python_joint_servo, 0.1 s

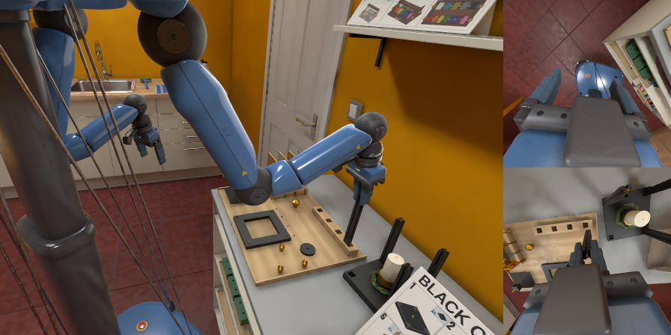R joints 39 21 102 2 -111 -7, 473 -518 231, 17 -10 -98, -51 -86 -1, 18. L joints 6 -27 138 0 -99 0, 303 239 157, 20 2 -98, 10 -99 0, 94. Torso joints 831. Base. Camera -259 -640 671, 72 51 -48, 60 -79 6
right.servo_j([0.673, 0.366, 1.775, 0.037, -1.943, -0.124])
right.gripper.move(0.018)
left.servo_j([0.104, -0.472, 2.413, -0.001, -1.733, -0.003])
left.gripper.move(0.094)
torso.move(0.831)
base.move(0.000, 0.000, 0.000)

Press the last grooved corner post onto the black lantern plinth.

right.servo_j([0.780, 0.333, 1.825, 0.059, -1.962, -0.239])
right.gripper.move(0.000)
left.servo_j([0.105, -0.473, 2.412, -0.001, -1.732, -0.005])
